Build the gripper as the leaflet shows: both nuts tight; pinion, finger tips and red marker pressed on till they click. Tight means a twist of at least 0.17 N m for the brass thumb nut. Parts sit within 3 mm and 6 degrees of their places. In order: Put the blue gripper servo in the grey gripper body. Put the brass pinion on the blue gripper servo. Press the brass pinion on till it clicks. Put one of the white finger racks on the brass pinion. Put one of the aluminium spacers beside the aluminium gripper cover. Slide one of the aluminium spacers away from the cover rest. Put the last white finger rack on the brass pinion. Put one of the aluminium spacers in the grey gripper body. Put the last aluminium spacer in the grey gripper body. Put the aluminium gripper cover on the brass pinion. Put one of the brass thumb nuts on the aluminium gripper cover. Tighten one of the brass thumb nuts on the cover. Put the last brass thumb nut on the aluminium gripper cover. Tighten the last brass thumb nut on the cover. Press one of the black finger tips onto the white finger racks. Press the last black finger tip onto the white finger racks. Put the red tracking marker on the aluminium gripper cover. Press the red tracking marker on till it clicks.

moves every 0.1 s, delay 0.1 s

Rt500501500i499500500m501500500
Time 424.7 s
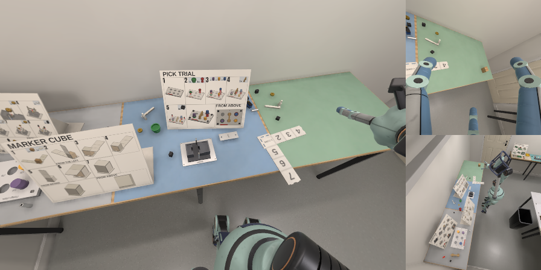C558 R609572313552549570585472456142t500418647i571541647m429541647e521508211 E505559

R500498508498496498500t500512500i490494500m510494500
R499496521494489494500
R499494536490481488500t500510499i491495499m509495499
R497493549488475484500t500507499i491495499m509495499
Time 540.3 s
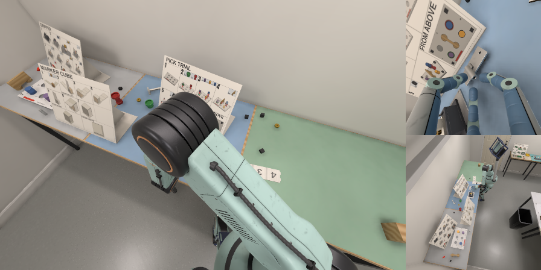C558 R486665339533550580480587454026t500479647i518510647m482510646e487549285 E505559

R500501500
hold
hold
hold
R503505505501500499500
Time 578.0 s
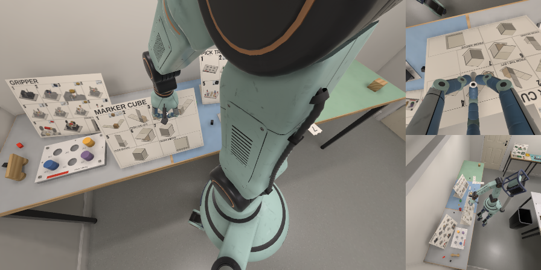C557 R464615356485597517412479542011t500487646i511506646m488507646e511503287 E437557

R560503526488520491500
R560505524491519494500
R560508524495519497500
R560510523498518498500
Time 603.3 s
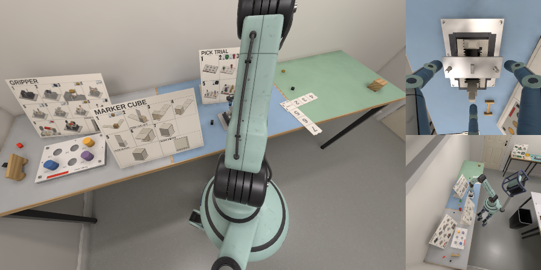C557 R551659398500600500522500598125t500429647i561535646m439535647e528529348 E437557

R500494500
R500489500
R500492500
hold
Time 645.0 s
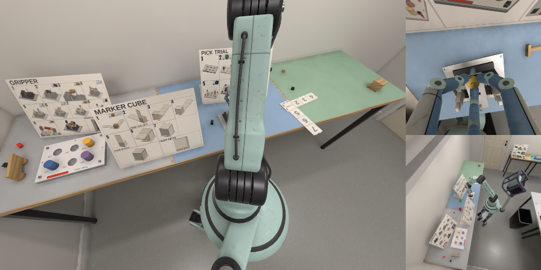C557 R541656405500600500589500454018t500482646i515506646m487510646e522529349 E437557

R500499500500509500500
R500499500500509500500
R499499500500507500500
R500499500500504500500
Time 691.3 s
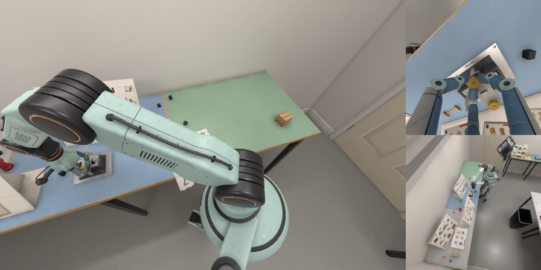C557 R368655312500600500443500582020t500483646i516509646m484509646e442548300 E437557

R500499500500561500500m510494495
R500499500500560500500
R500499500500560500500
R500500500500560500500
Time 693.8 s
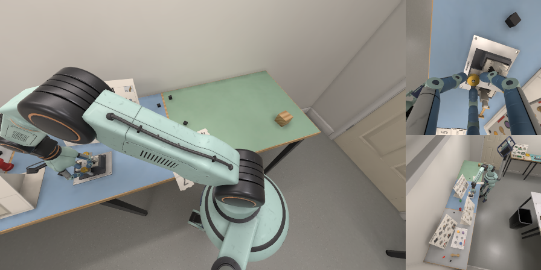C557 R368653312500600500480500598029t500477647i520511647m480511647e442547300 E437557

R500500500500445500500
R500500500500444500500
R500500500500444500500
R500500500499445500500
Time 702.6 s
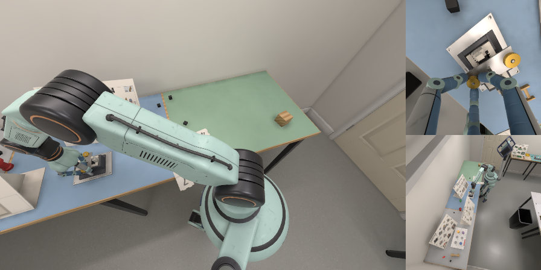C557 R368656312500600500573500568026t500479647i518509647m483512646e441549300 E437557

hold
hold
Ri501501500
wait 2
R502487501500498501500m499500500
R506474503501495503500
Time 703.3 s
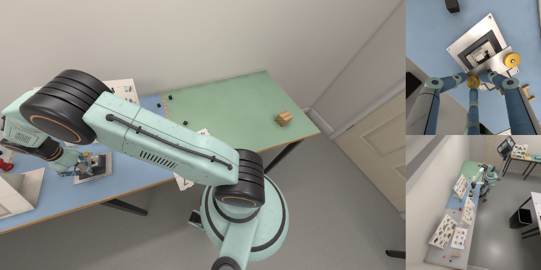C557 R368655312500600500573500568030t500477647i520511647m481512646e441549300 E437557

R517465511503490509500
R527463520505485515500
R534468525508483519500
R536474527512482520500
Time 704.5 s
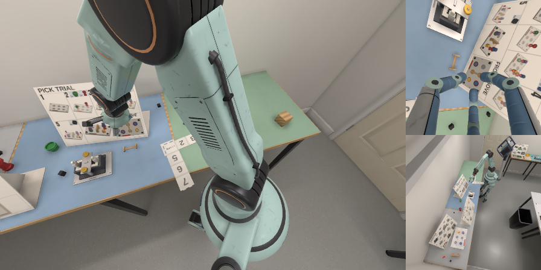C557 R410626352458587525486466593030t500477647i520511647m480512646e487511303 E437557

R534500554520469485500
R533503556520469484500
R530506557519469483500
R527509557518470483500
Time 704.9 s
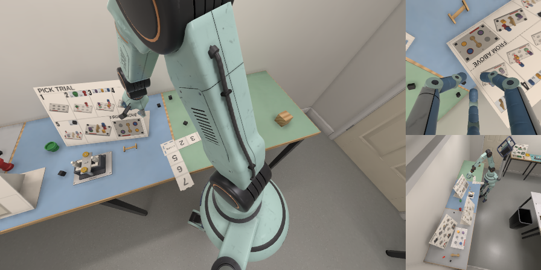C557 R424626376464587534440451563030t500477647i520511647m480512646e490511308 E437557

R525512558517470482500
R524514559515471482500
R522517559512472482500
R519520558509473482500
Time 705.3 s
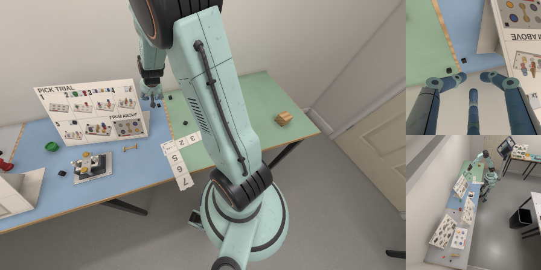C557 R435630400470587539410461519030t500477647i520511647m480512646e488516320 E437557

R515523555501475480500
R511523550492478479500
R510525547486480480500
R508527542483482483500
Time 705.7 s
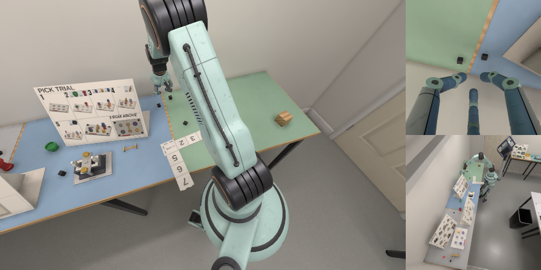C557 R442640423484595527402488484030t500477647i520511647m480512646e484530338 E437557

R506532536483484487500
R505536531486485490500
R503535519491489494500
R501529507497494498500
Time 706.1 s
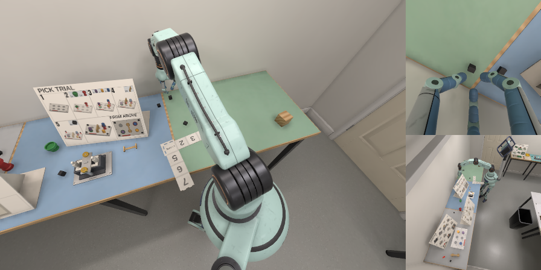C557 R445654437500600502407500462030t500477647i520511647m480512646e480560359 E437557

R500517502
hold
hold
hold
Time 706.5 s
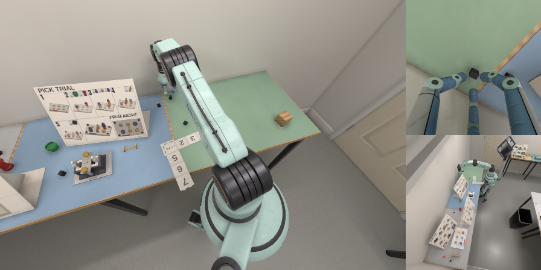C557 R446660438500600500409500459030t500477647i520511647m480512646e479569363 E437557

hold
R500508500499499500500
R501517501
R501520501
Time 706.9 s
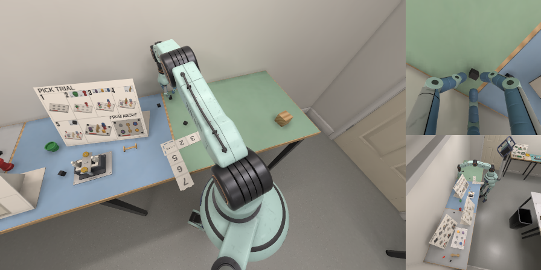C557 R446663438500600500409500459030t500477647i520511647m480512646e479570363 E437557

R500517500
R500510499
R500503500
hold
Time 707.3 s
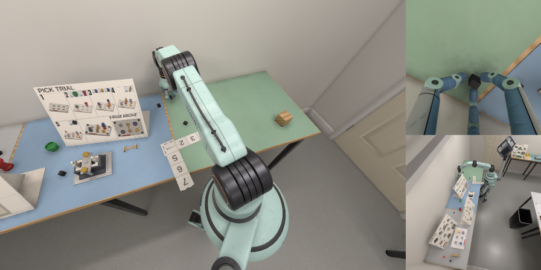C557 R446668438500600500409500459030t500477647i520511647m480512646e479575364 E437557

R500500500
Rt500506500i495497500m504497500
Ri491495500m509494500
Rt500506500i495498500m508495500
Rt500506500i495497500m504498500
Rt500502499i497499499m502499499
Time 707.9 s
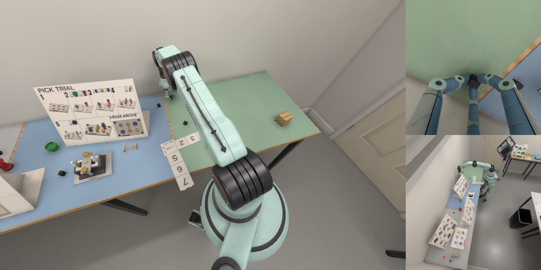C557 R446668438500600500409500459017t500483647i515508647m486508647e479575364 E437557

Rt500504497i493496496m506497496
Rt500505497i491495495m508496495
hold
Ri492497496m507497497
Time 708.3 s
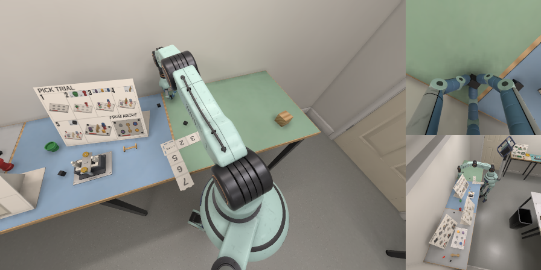C557 R446668438500600500409500459014t500485646i514507646m487507646e479575364 E437557

hold
hold
R500487499501498501500
R500473496503497502500
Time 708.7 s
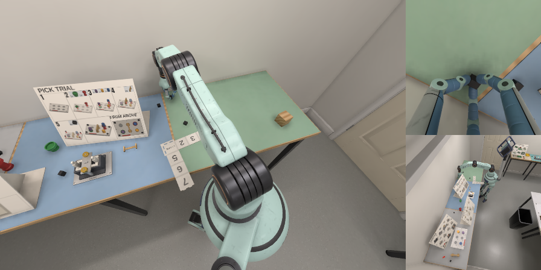C557 R446668438500600500409500459014t500485646i513507646m486507646e479575364 E437557

R500463489508495504500
R501460480514494506500
R501460471518493508500
R501464463521491510500
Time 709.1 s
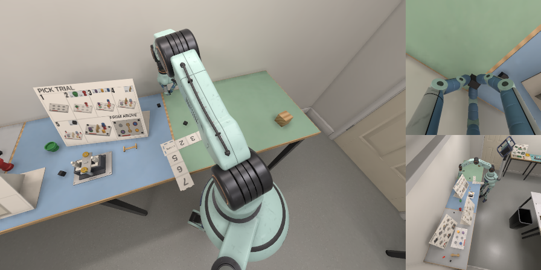C557 R446654434494599512412500452014t500485646i513507646m486507646e481553356 E437557

R500468455520490509500
R499470449518489507500
R496473445512487503500
R494476443505486499500
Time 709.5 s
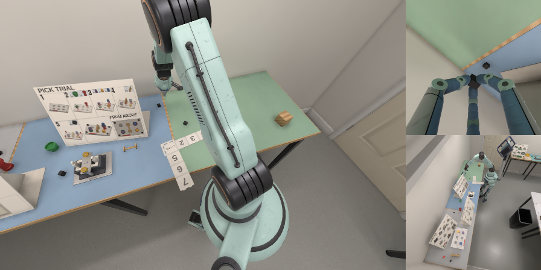C557 R444639416477589538420505440014t500485646i513507646m486507646e486525334 E437557

R489479442502485497500
R486482442501485496500
R482485442500484497500
R479487443500483498500
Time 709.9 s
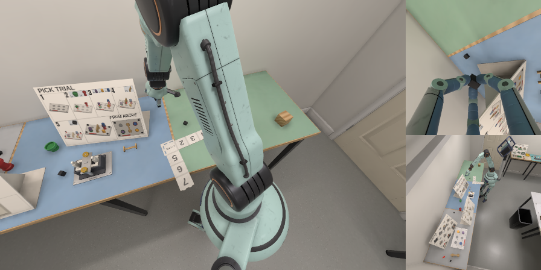C557 R440629391471587539435512425014t500485646i513507646m486507646e491513315 E437557

R474489444500482498500
R470491446500482498500
R465493447501482499500
R462494450501482500500
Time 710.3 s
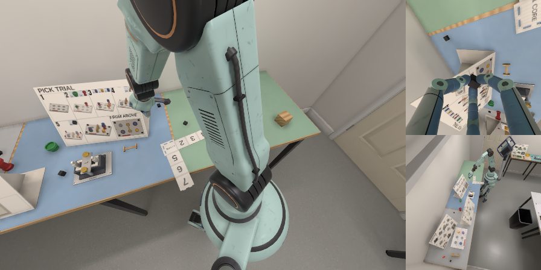C557 R430624367464587533456515411014t500485646i513507646m486507646e495508303 E437557

R458497452501482500500
R454499454501483500500
R451501458501483500500
R448503460502483501500
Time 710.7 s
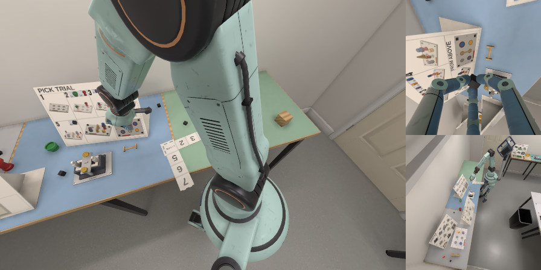C557 R412622347457587525480518404014t500485646i513507646m486507646e493508299 E437557

R446506463502484500500
R444508466501485498500
R444510471499486492500
R444512476496488484500
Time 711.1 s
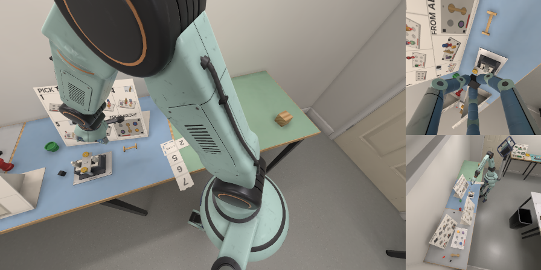C557 R390624331453586517504522402014t500486646i513507646m486507646e481512299 E437557

R448514481495490478500
R452515484494491476500
R458519487495491478500
R462525490496492481500
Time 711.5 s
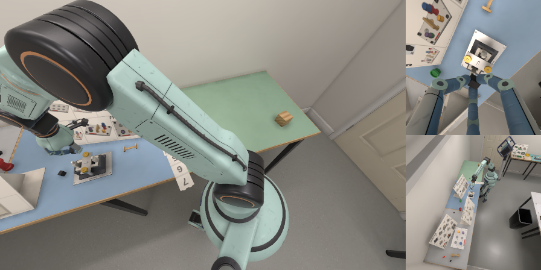C557 R368630321479598505524510404014t500486646i513507646m486507646e457530301 E437557

R471528493497494487500
R485529497499497494500
R496521499
R500509500500500500500
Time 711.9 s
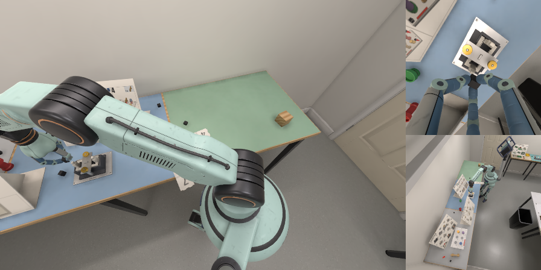C557 R357641318500600500534500406014t500486646i513507646m486507646e439555302 E437557

hold
hold
Rt499503498i492497496m508498496
hold
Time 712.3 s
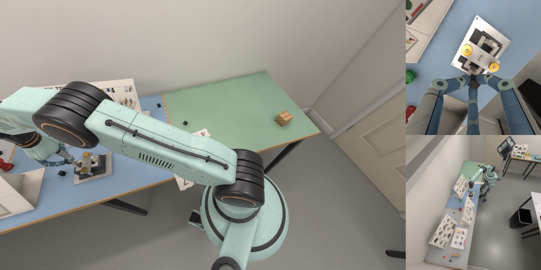C557 R356643318500600500534500406014t500485646i513507646m486507646e438556302 E437557

hold
hold
R498502501500499500500
R497503502500498500500
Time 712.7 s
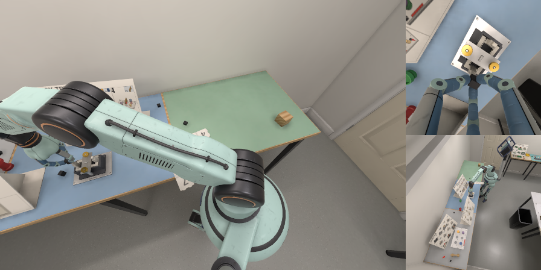C557 R356643318500600500534500406014t500485645i513507646m487507646e438556302 E437557

R498503502
R499502501
R500503500
R500504500
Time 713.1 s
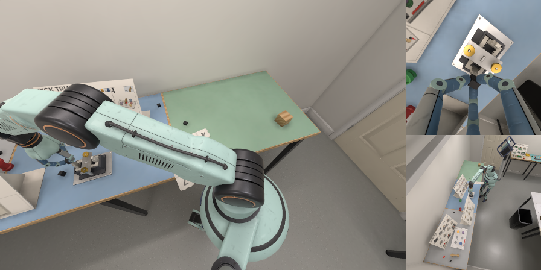C557 R355645319500600500536500407014t500485645i513507646m487507646e437558302 E437557

R500504500
R500505500
R500505500
R500505500
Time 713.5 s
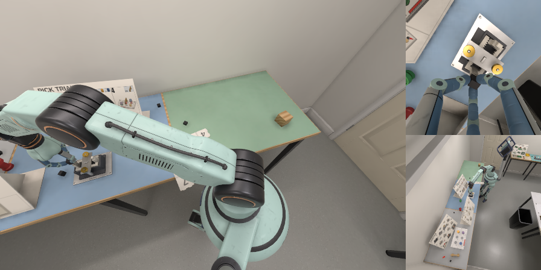C557 R355647319500600500536500407014t500485645i513507646m487507645e437558302 E437557

R500504500
hold
hold
R500506500t499507497i487495493m512495494
R500510500t499510495i482492490m516493491
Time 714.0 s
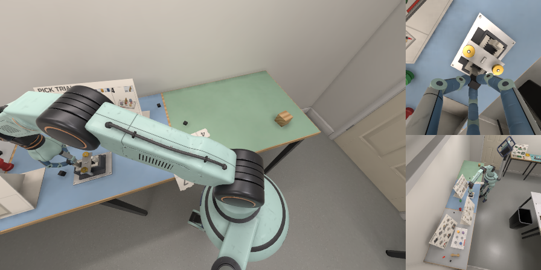C557 R355647319500600500536500407014t500486645i513507646m487507645e437559302 E437557

R500512500t499510495
R500511500t499509496m516493492
R500510500t499509496
Rt499509496
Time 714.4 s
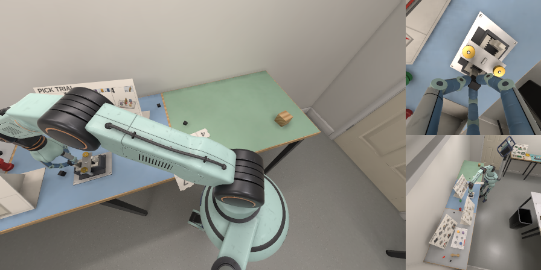C557 R355650319499600500536500407012t500487644i512507645m487507645e436560302 E437557

R500503500t499509496i483493491
R500501500
R500501500
hold
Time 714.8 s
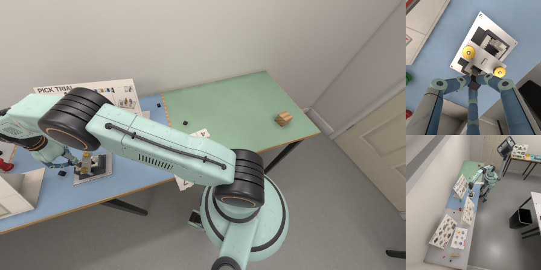C557 R355650319500600500536500407012t500487645i512507645m487507645e436560302 E437557

hold
Rt500505498i491496496m509497496
Rt500500499i499500500m501500500
Rt500498500i502501500m498501500
Rt500497500i502501500m498501500
hold
Ri501501500m499501500
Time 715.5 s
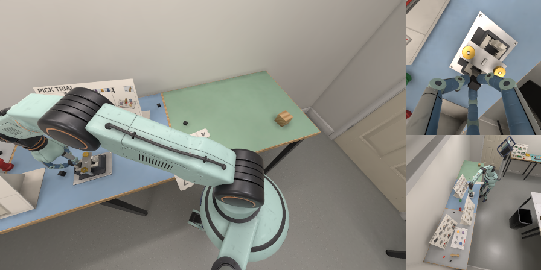C557 R356650319500600500536500407017t500484645i515508646m485508645e436560302 E437557

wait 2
R500487500t500496501i504502501m497502501
R501473502500501502500t500495501i504503501m496503501
R507463510502503509500t500495501
R514461519504504515500
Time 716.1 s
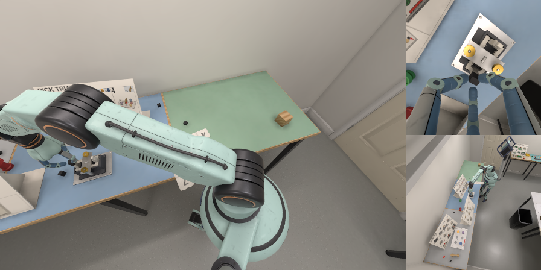C557 R356644319498600500535501406024t500480646i518510646m482509646e438556302 E437557

R519466527505504521500i502501500m499501500
R522476532507505524500t500499500
R525484536508506525500
R527487539509506524500
